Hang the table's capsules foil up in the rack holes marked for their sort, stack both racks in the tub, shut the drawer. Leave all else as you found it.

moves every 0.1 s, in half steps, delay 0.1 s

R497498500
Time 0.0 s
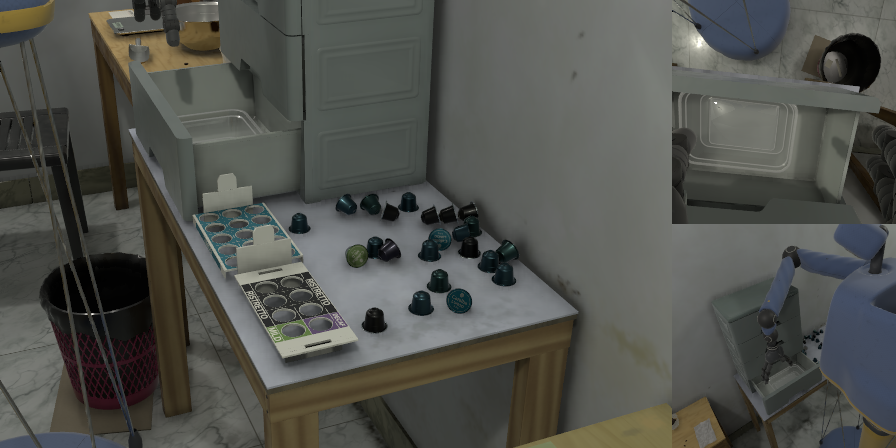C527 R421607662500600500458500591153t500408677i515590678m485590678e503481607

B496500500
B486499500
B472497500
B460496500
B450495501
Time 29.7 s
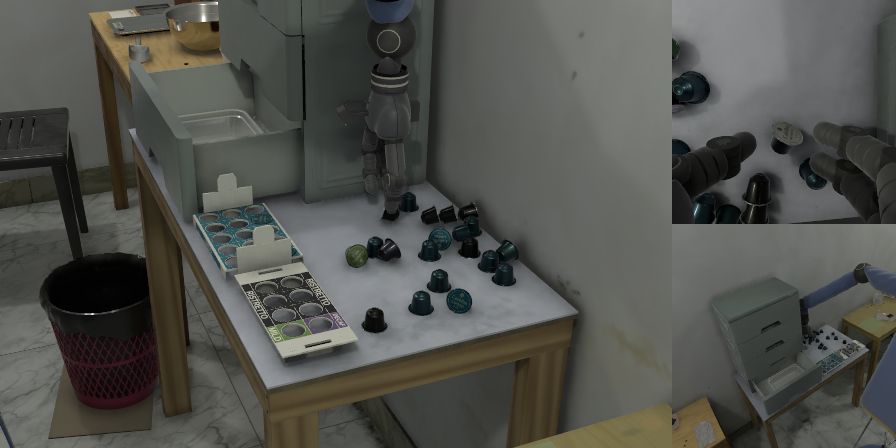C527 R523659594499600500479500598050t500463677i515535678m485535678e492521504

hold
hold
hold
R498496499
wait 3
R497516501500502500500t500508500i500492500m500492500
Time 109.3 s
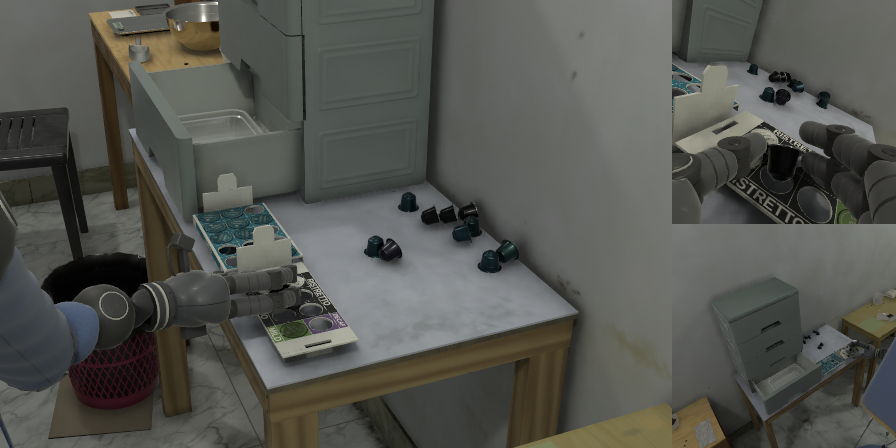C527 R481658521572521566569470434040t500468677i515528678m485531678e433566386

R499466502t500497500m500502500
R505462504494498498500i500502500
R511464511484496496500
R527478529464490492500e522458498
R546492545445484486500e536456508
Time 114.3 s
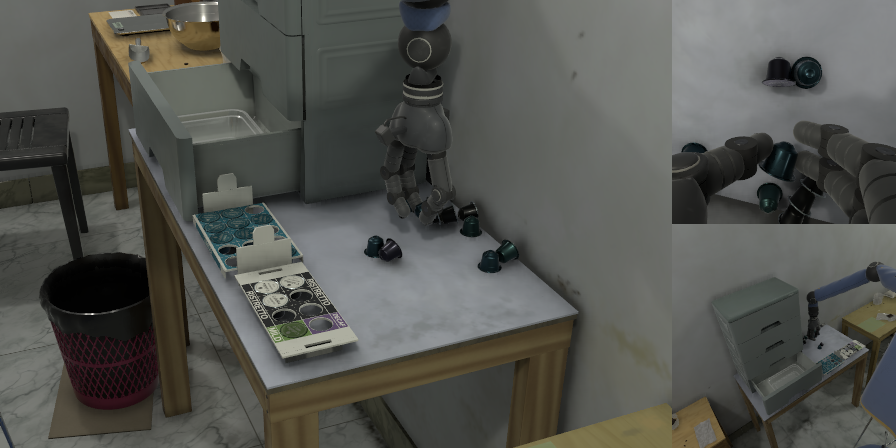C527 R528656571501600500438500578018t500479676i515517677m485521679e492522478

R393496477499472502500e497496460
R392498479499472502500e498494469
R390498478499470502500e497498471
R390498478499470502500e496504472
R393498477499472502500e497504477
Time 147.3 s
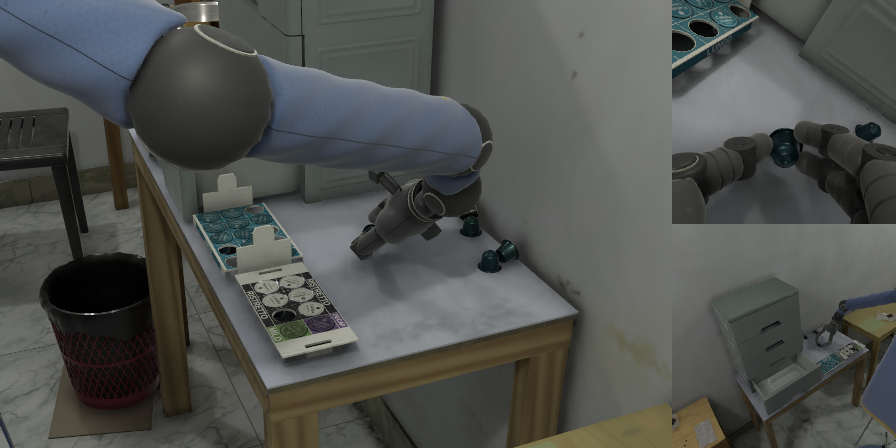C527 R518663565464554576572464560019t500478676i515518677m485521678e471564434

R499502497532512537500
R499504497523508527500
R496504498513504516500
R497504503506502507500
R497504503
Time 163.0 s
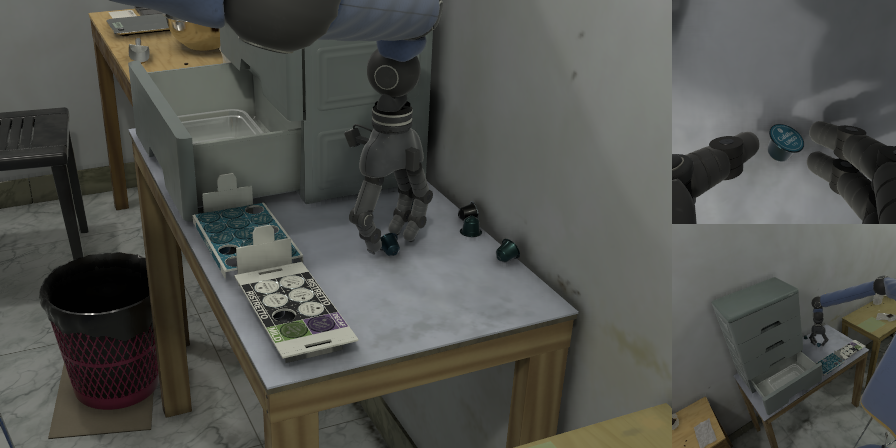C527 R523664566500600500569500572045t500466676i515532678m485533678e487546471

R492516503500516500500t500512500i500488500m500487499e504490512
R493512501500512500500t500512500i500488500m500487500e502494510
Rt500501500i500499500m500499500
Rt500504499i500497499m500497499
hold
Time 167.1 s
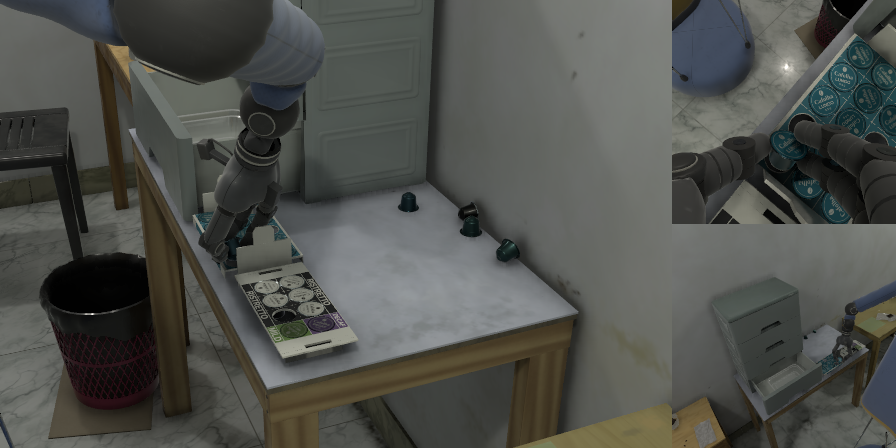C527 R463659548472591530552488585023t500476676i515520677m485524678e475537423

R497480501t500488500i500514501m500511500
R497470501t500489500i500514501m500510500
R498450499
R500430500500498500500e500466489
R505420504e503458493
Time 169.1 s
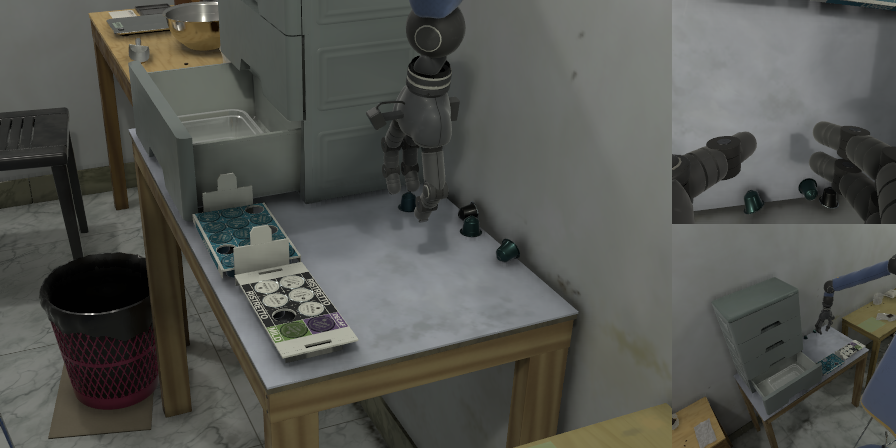C527 R536642554495599515460484590050t500464676i515535678m485535678e489516455

R603506512493464480500
R601506512492464482500e513496579
R589508511494468484500e512498576
R570514509495474487500e507506566
R541528506496484490500
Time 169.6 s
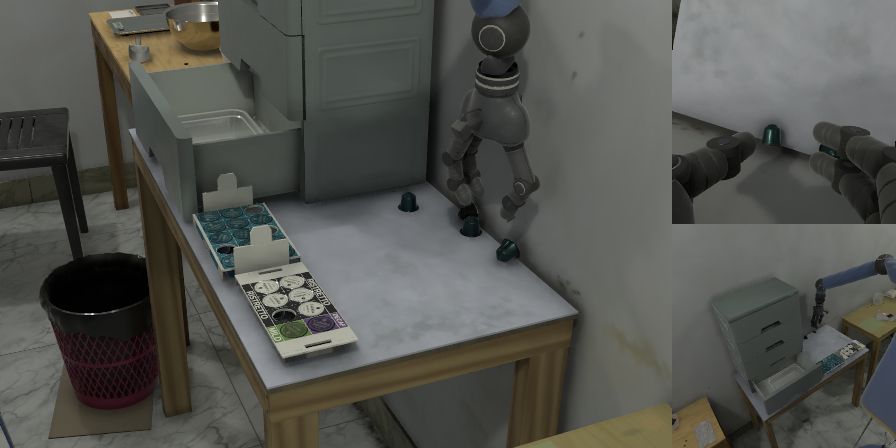C527 R563645557505599510432496573050t500464676i515535678m485535678e492514474

R516542502
R503550499
R497550501501500498500
R495538502
R495520502
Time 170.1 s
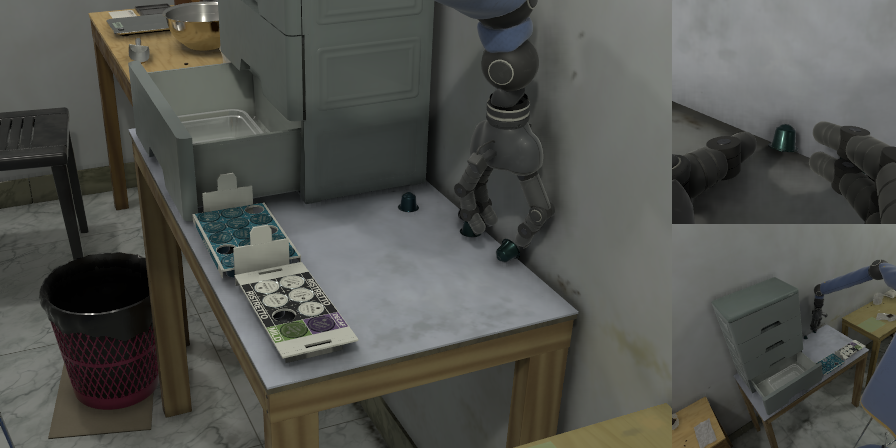C527 R565658557507599509430498571050t500464676i515535678m485535678e492522478

R497506501
hold
hold
R497498501t500504500i500496500m500495500
R497502501501498498500i500495500m500494500
R497506501503496499500t500504500
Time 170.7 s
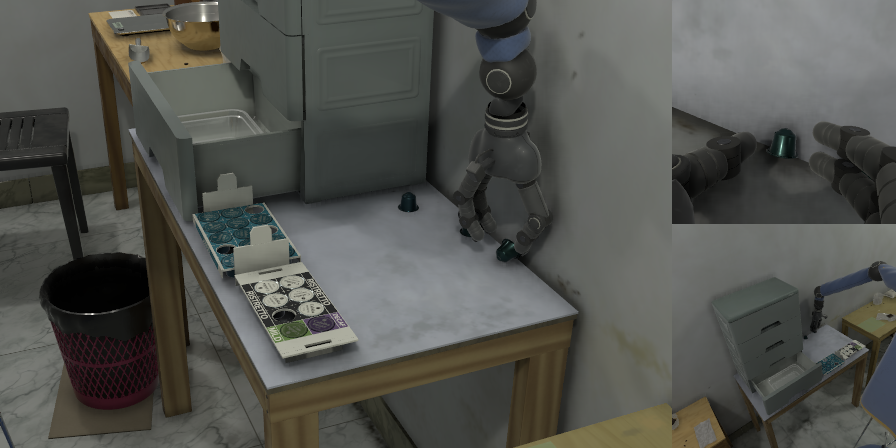C527 R565660557507599509430498571046t500465676i515534678m485533678e492523478

R500506500503496499500t500501500i500499500m500499500
R499506502503496497500t500504499i500498499m500497499
R498506504503496497500t500502500i500498500m500499500
R499506502504496500500m500498500
R499506502504496500500t500503500i500497500m500496500
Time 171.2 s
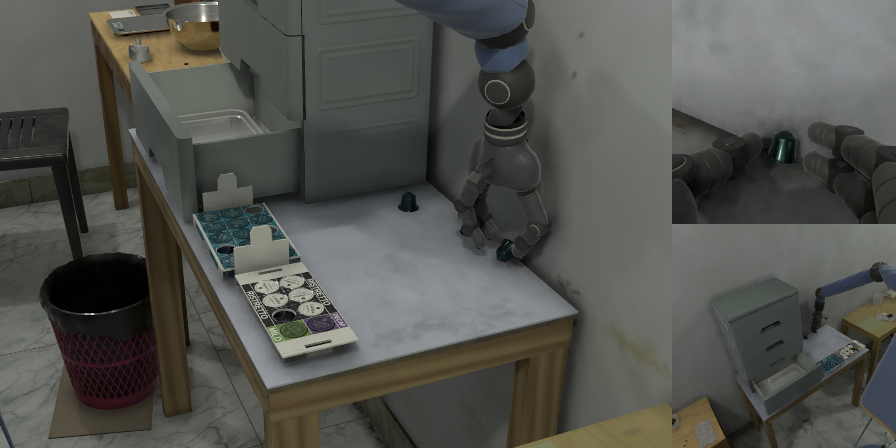C527 R566662558508599512427497568037t500470676i515530678m485529678e492525477

R499508502503496497500t500501500i500499500m500499500
R498508504503496497500m500501500
R499508502503496499500
R499508502
R498506504
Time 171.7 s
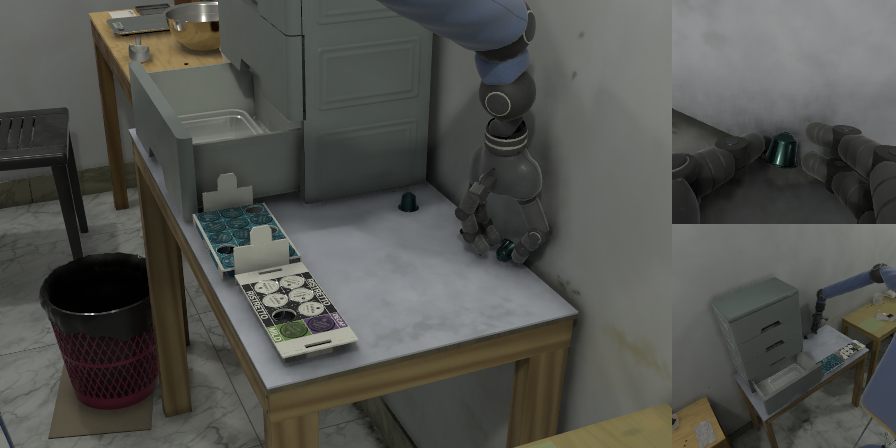C527 R566666558508598516424496565035t500471676i515528678m485528678e492527476

R497504503t500499501
R497504501
R497504501
R497496501
hold
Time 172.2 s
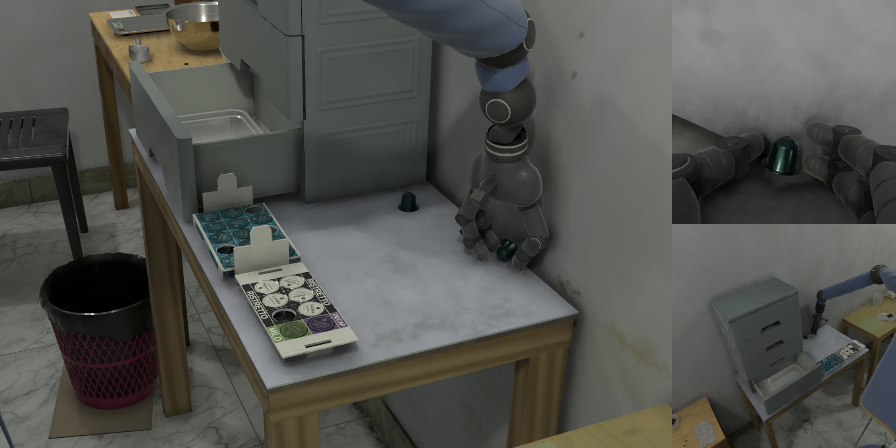C527 R566667558509598516424496565036t500470677i515528678m485528678e491528477

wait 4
Rt500502499m500499500
R497496501502498501500t500506500i500492501m500495500
Ri500490500
Rt500505500i500495500m500495500
Rt500505500i500495500m500495500
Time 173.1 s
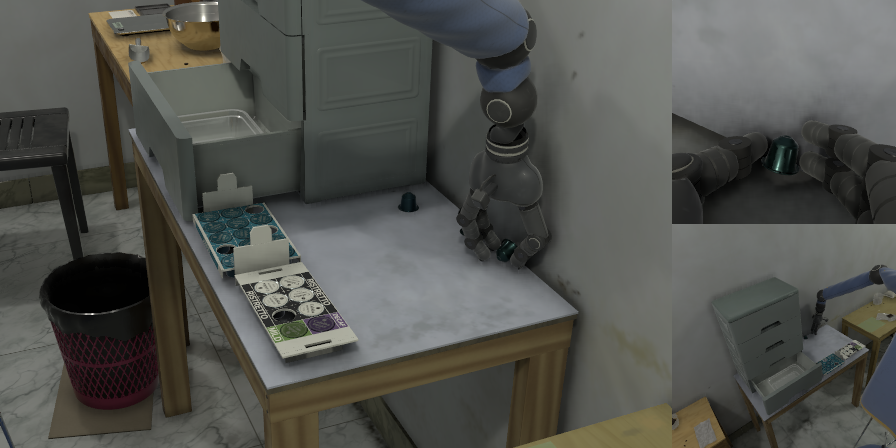C527 R566667558508598516424495565026t500475677i515521678m485524678e491528476

Rt500504500i500498500m500495500
Rt500502499m500498499
Rt500504498i500497498m500497498
Rt500503498i500498499
R497494501t500503499m500497499
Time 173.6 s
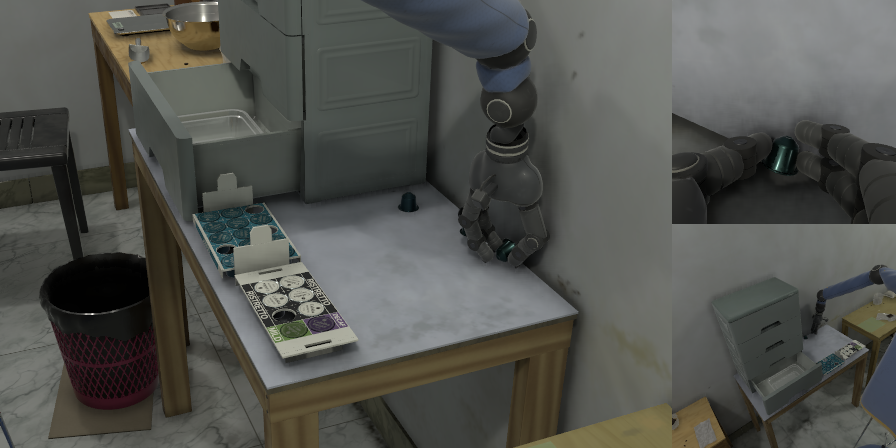C527 R566667558508598516424495565020t500478676i515518677m485522678e491528476

R496486500t500502500
R496474498i500499500
R495450496
R492428492
R489418491
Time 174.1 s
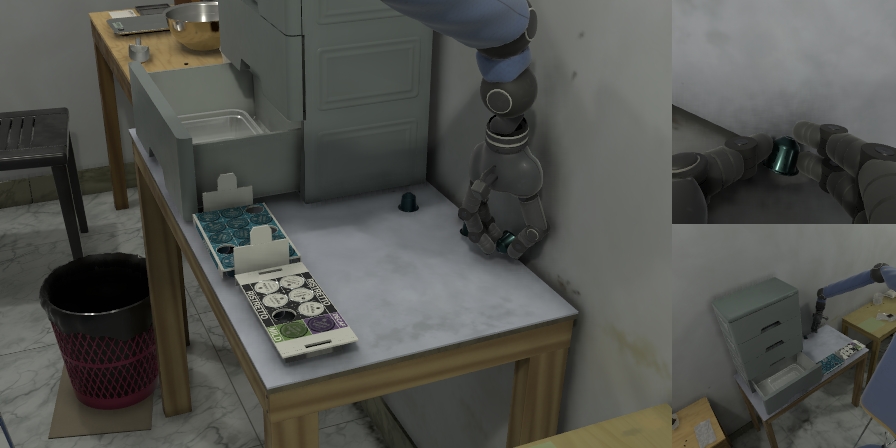C527 R566660558508598517424495565019t500479676i515517677m485522678e492522471

R480420492500498500500
R455440494498492499500e498464469
R430460497496486498500t500503499m500496499e498468469
R409480499496482500500i500499500e495478470
R395492498496480500500t500504499m500495499
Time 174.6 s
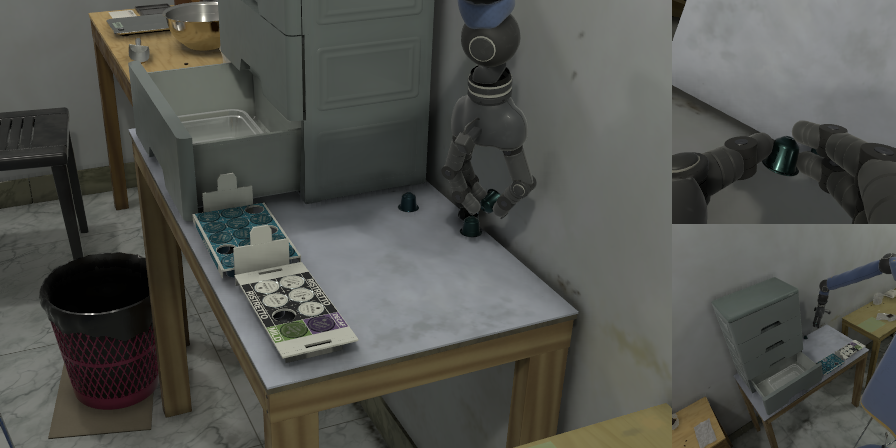C527 R554644556509598516419498559019t500479676i515516677m485522678e490512460

R390496500496478500500
R388498499496478500500i500499500
R390496500496478500500m500494499e496492479
R392496499497480501500
R392496501497480501500
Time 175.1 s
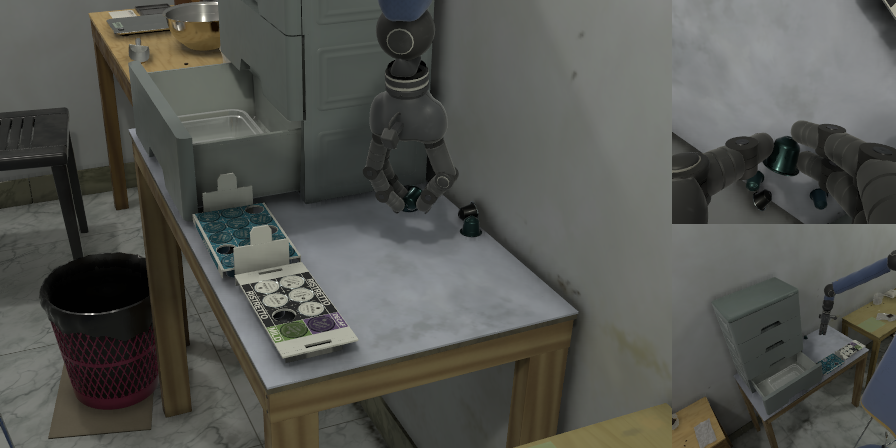C527 R524643556507599514409501541017t500479676i515515677m485522678e488509451

R390498500495478502500e499494493
R390496500495478502500e500492500
R390496500496478500500
R390498500496478500500
R392496501497480501500t500503499m500495498e502500510
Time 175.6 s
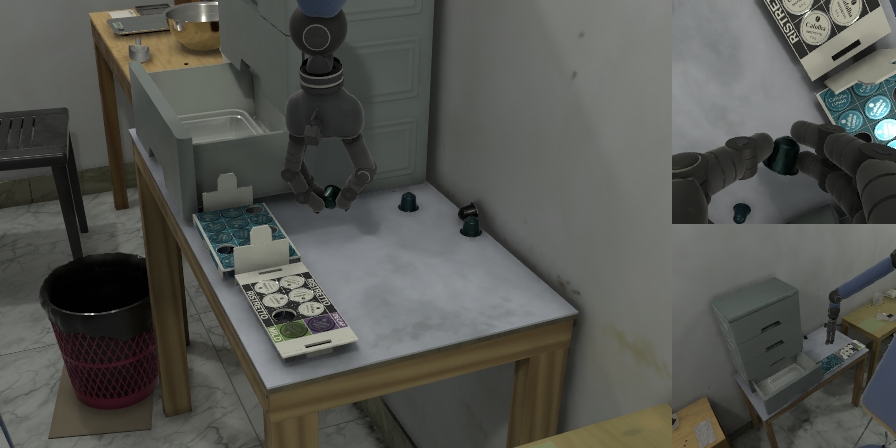C527 R494643555505599511402503522017t500479676i515515677m485522679e488508450

R392496501497480501500e504498517
R392498499495478502500e505504519
R405500500497480503500e505506519
R424506501497486501500t500504499m500494499
R451526499497492501500t500503499m500495499
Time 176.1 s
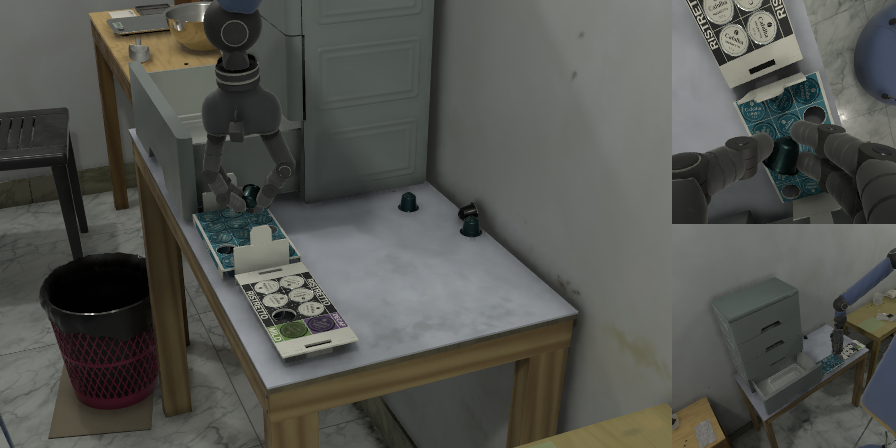C527 R466643555503600509400503503017t500479676i515515677m485522678e490508456

R476538501499496502500
R491550501t500502499i500501500
R497550501
R498538499
R496522500
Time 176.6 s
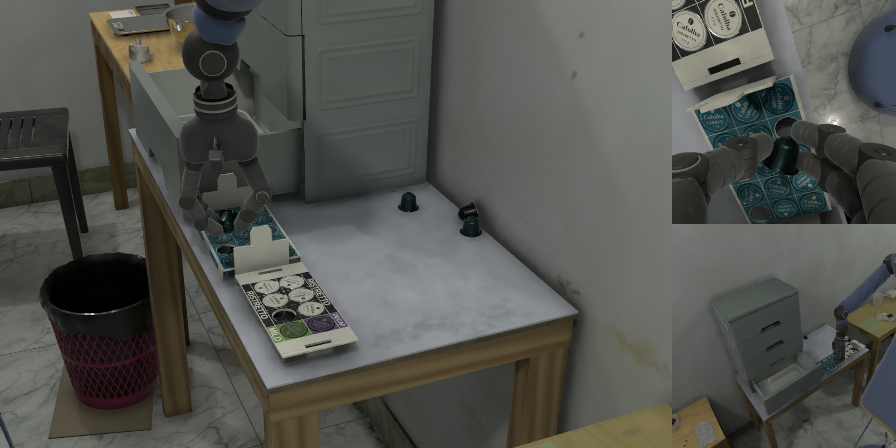C527 R462656555502600508400502500018t500479676i515516677m485522679e490517459

R497506503
R497500501
hold
hold
R497502507m500497499e501500509
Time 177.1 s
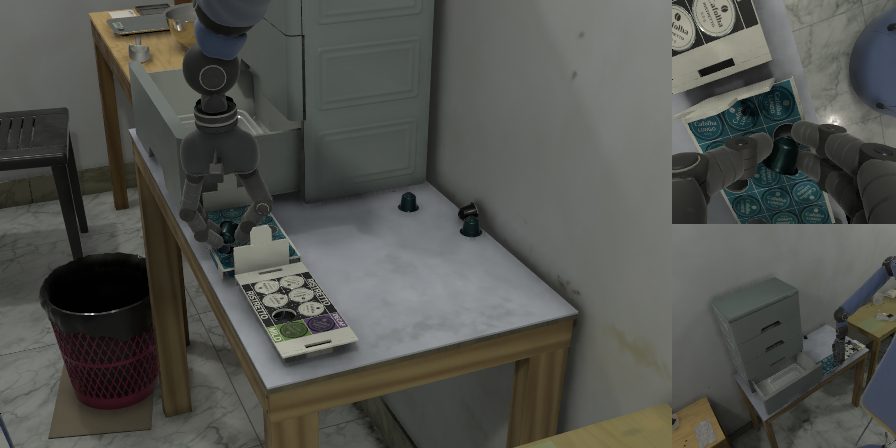C527 R462658555502600508400502500018t500479676i515516677m485522679e490518459

R495506511t500501500m500499500
R496504509t500499500i500501500m500501500
Rt500498500i500503500m500502500
R498494499t500496500i500504500m500503500
R500492500t500495500i500505500m500504500
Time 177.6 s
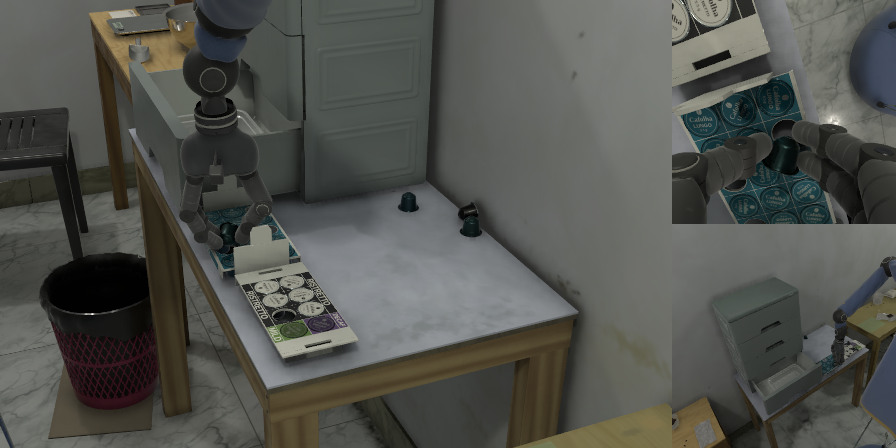C527 R461659556502600508400502500021t500477677i515517677m485524679e490518461

R510494508500502500500t500488500i500514501m500511500
R524496521500506500500t500488500i500515501m500510499
R546498536497512501500
R564498548497516501500i500507500e506498537
R577500556497520501500t500499500i500504500e507496546
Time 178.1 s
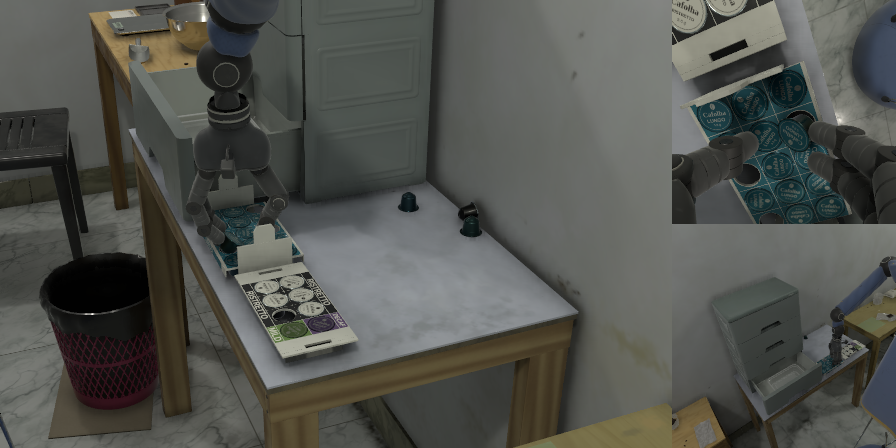C527 R469658562502600507400501507049t500464677i515534678m485535678e491518467

R582498558497522501500i500502500e505502550
R583496560497522501500e505506552
R583498560497520501500i500499500e504506554
R583498560498520499500e503510562
R582498562498522499500e501512565
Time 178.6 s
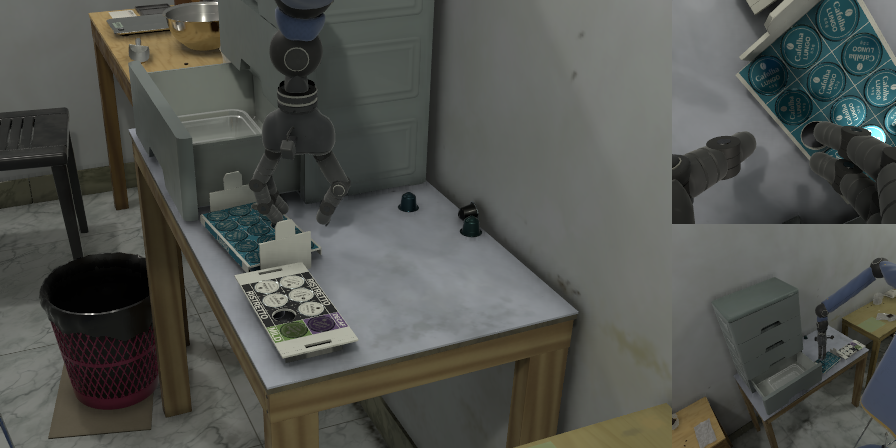C527 R493659578500600505404499526051t500463677i515536678m485535678e493518483

R581500560498522499500e500514569
R582498558498522499500e498516573
R583498560498522499500e495520576
R583498560498520499500e492520583
R578498556496520498500e487520588
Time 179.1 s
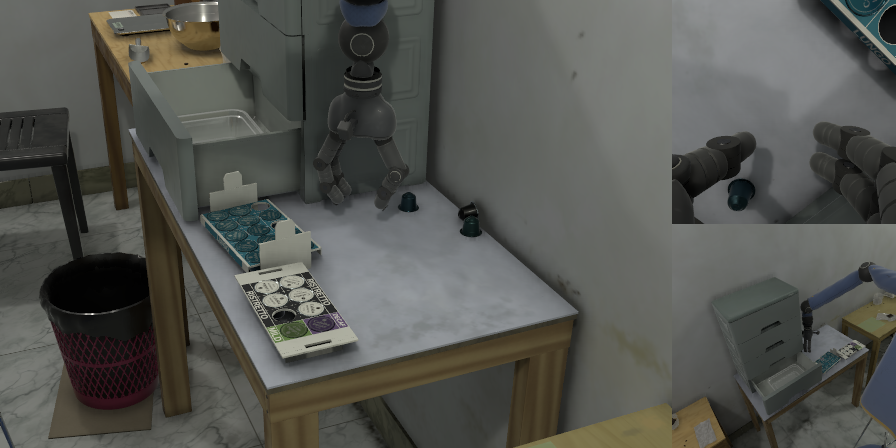C527 R517659595499600502411498546050t500463677i515535678m485535678e492522503

R572496551497518497500e485520583
R551498539499514497500e487518564
R529498523499508497500
R511498509499504497500
R501496503
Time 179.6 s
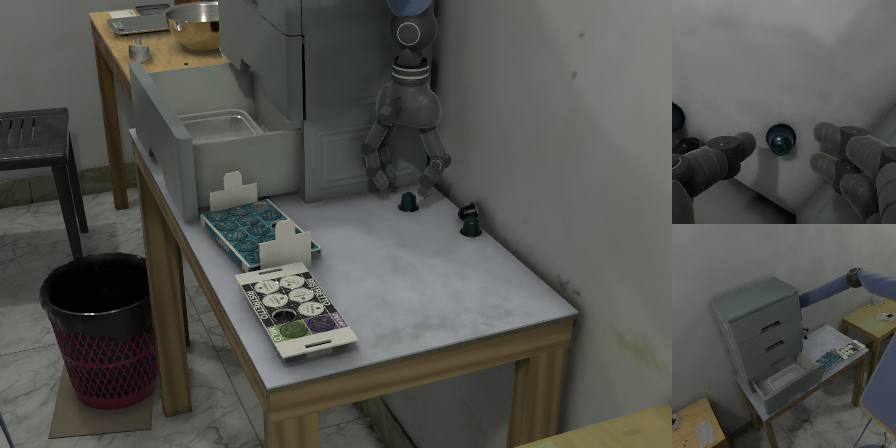C527 R532659605499600500418499557050t500463677i515535678m485535678e489525517

R498496499501500498500
R497496501
R497500501t500504500i500496500m500496500
R499516502t500512500i500488500m500488500
R501532503t500512500i500488500
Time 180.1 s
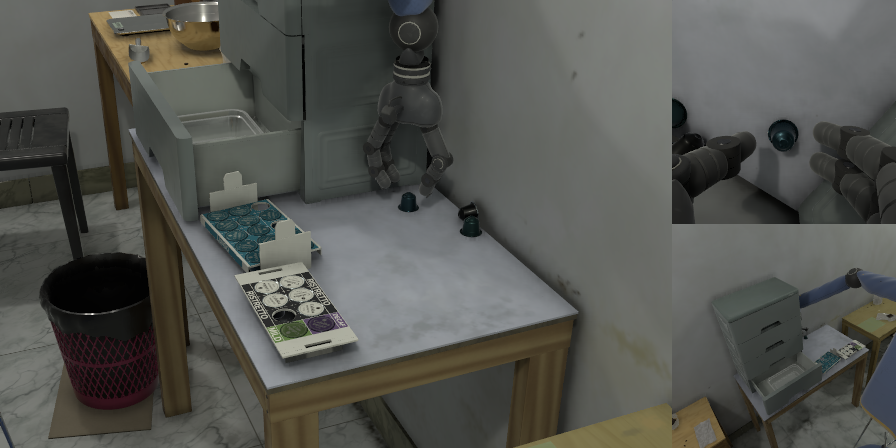C527 R532660605500600500418500558046t500465677i515534678m485534678e489526518

R499534502t500512500i500488500m500488500
R498526499t500503499i500498499m500498499
R498512499t500505498i500496499m500496499
Rt500501500i500499500m500500501
Rt500504500i500497500m500497500
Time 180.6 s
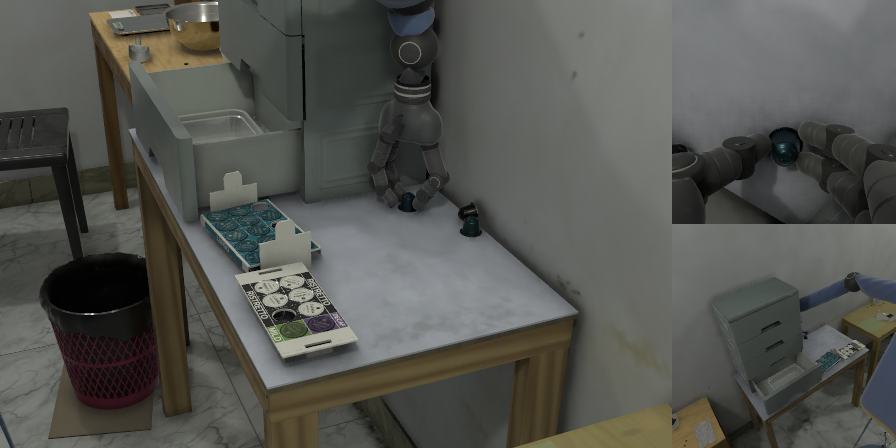C527 R533667605500600500418500558022t500478676i515522677m485522677e488530519

Rt500504499i500497499m500496499
R497498501t500503499i500499500m500497499
R497496501i500499500m500497499
R496488500
R496480500502502501500
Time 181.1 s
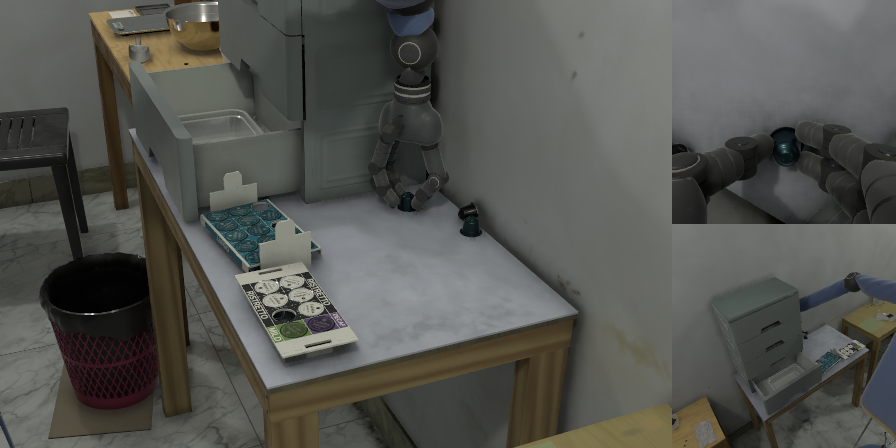C527 R533667605500600500418500558019t500479676i515519677m485522678e488530519

R495482496508512501500
R492488492516526504500
R488494486526544511500
R485496483534560516500m500496499e508548371
R484498481538566522500t500503500i500499500e498560358
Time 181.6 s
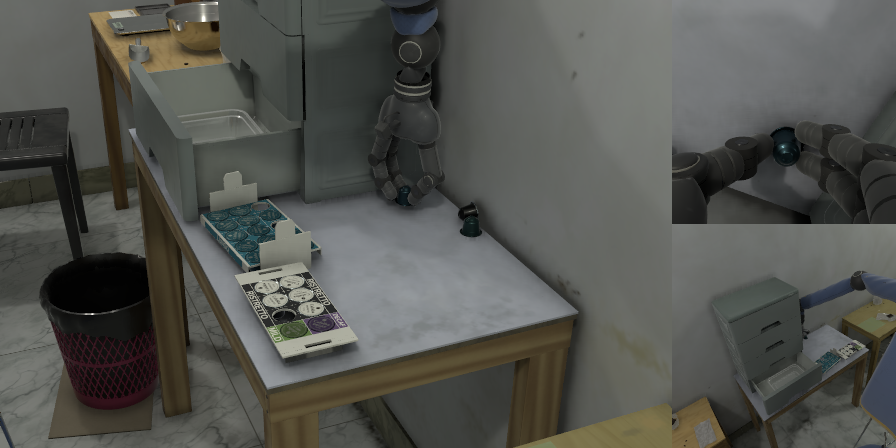C527 R531664604497599515436486576019t500479676i515519677m485522678e491534497

R483498482541566528500e486574360
R486498481540566534500t500504499i500498500m500495499e475580366
R486498481539564538500
R488498482538562544500m500494499
R486500481538558548500t500504499i500499500
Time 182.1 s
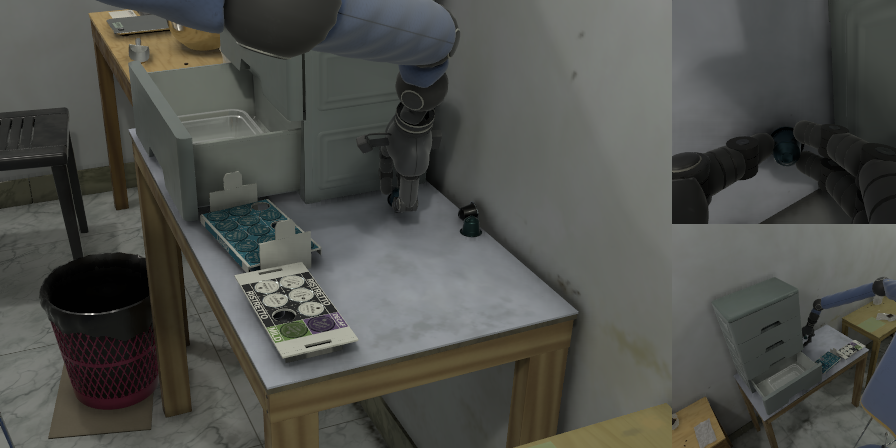C527 R527664600491585552500447585018t500480676i515517677m485522678e484554462

R486500481536554554500
R488498482536550558500
R489500480536546560500e446582443
R489502480534542564500e443580455
R490500483534534564500e444580473
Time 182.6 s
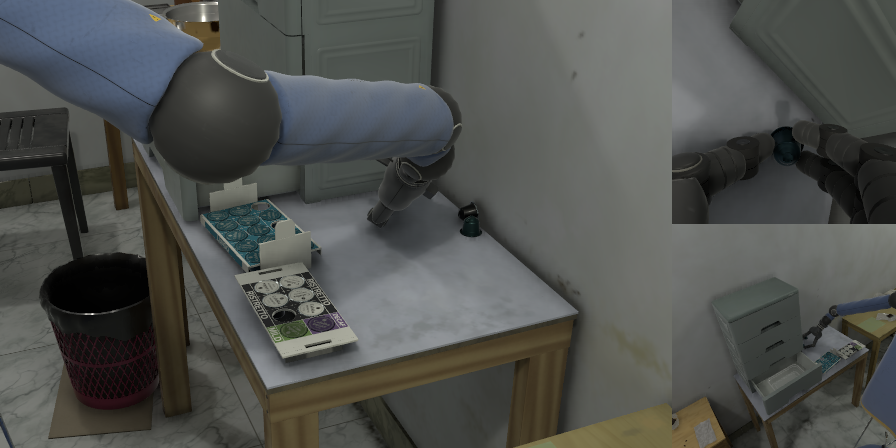C527 R525663595486556581566444550017t500480676i515517677m485522679e469576444

R490502483531528561500t500503499
R492504488522520546500
R494504493515510528500m500495498
R494506498508504512500
R496506500
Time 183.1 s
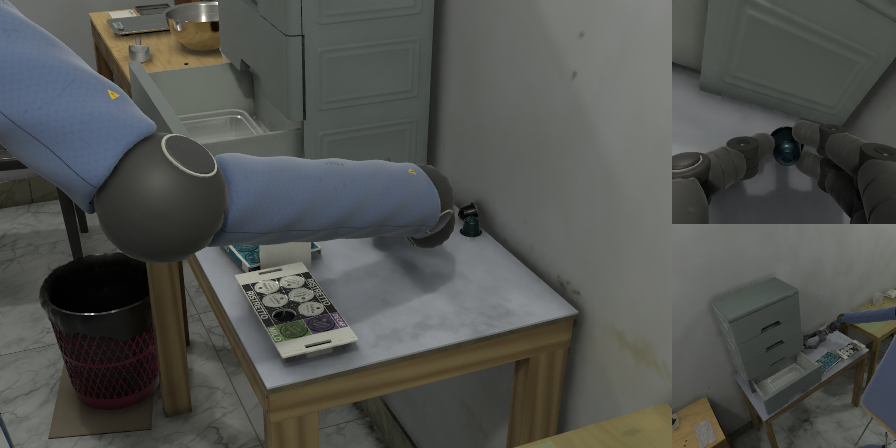C527 R523663592484532593592470526017t500480676i515517677m485522679e460588441

Rm500494498
R497498501
Rt500504499m500493498
hold
R497498501t500503499m500495499
R497506501t500501500m500498500
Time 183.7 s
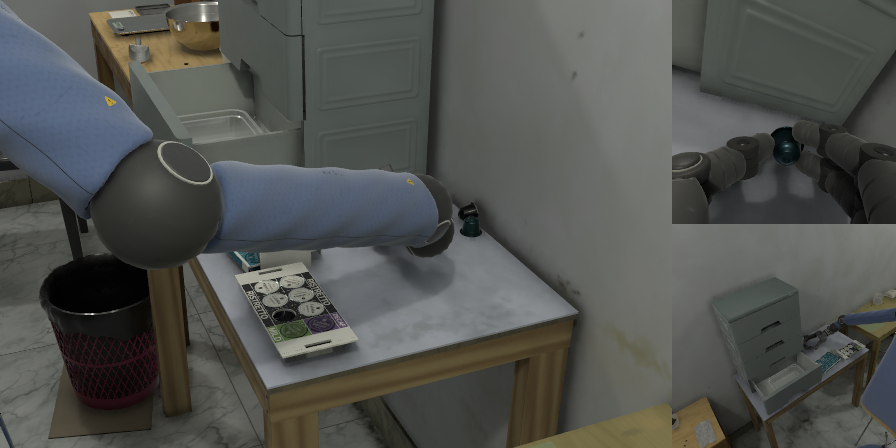C527 R523664592484531594592470525017t500480677i515517677m485522678e460589441

R498512499t500499500i500501500m500501500
R499510497t500498500i500503500m500502500
R499500497t500496499i500504500m500503499
R496482498t500495500i500505500m500504500
R496464498t500488500i500513501m500511500
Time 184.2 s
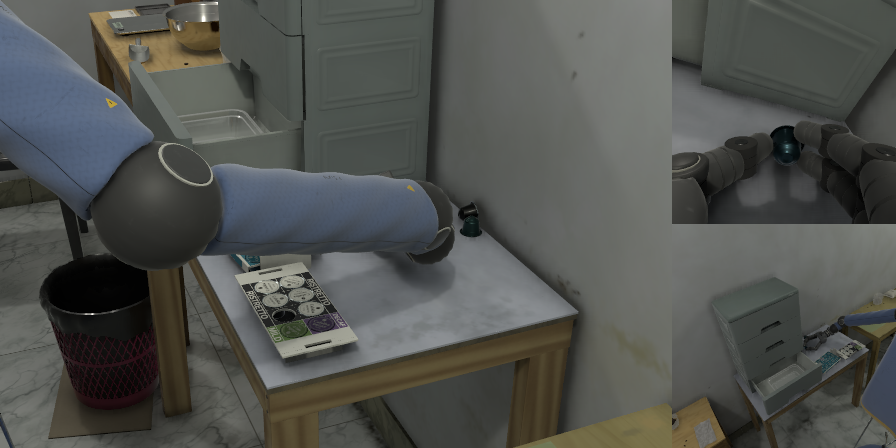C527 R523666591484531594592470525023t500477676i515519677m485524678e460589441

R498448499499500497500t500487500i500515501m500511500
R497440501498496490500
R497454501494490472500
R495474502489482452500m500501500e534444492
R495486502484472435500
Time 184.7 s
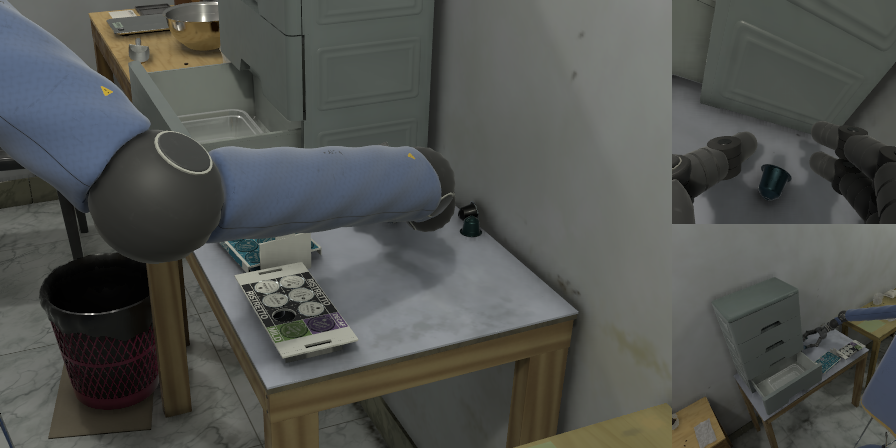C527 R523655591485537592585458531050t500463676i515535678m485536678e464580436

R495492502479462424500
R493496501478456422500
R496494500479452424500
R496494500478446428500
R497494501476442432500
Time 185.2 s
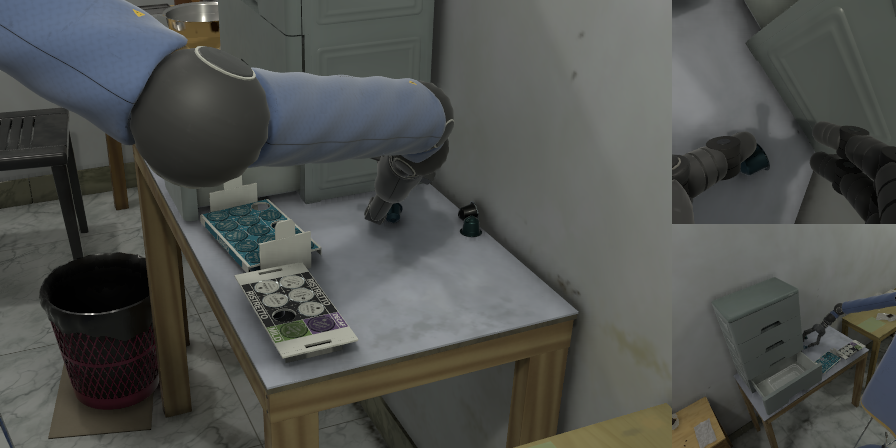C527 R522654591487563577521426564050t500463676i515535678m485536678e475560440

R499494502475438435500e545424553
R497494501474436437500
R499494502474432442500
R500494500474428448500e539426579
R501492503472424454500
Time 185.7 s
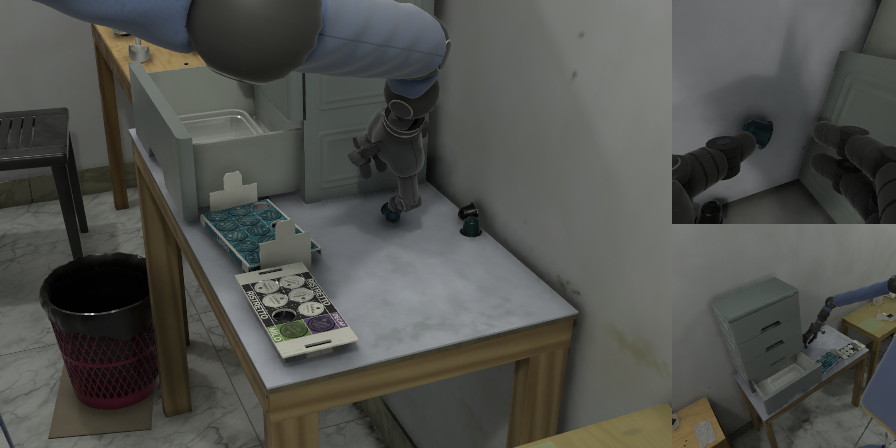C527 R522655590491584553439454564050t500463676i515535678m485536678e486540455

R503492503470422457500
R502492505470420464500
R500492506470420468500e522428615
R501492507468418474500e513430625
R501492509468418478500e507442629
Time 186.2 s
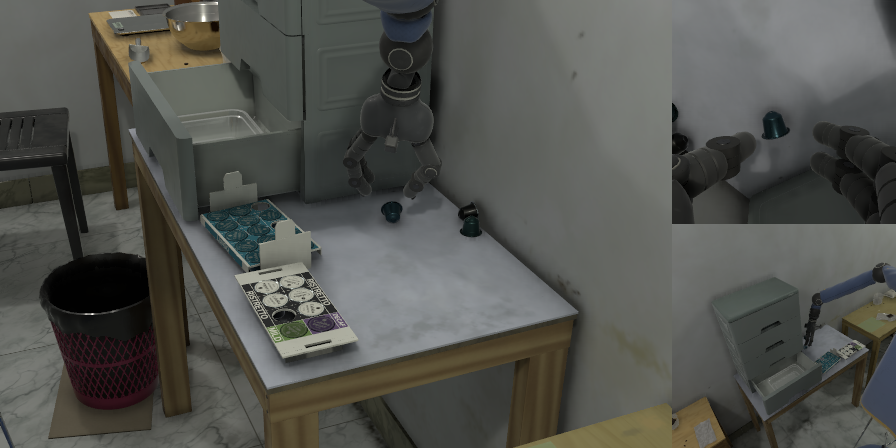C527 R524654590496597523400495505050t500463676i515535678m485536678e493520482

R499494508471428486500
R499498508475442492500
R498510506484466496500
R494524504492486499500
R497526501
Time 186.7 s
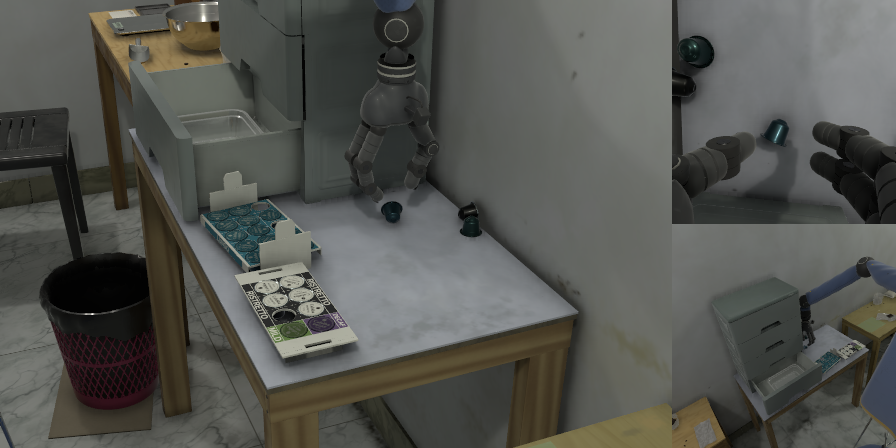C527 R525655590499600501411500454050t500463676i515535678m485536678e492513502

R497518503
R495510502
hold
hold
R497496501
